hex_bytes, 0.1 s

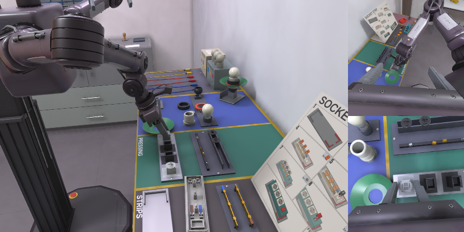R -53 490 773, 41 91 4, 10 0 -99, 40. L -208 76 915, 27 64 -72, -93 0 -36, 110. Base. Camera 1347, -2 48 88, 100 5 0

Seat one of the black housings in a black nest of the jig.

81880C7C5800800800A35800800800800800800000800800800
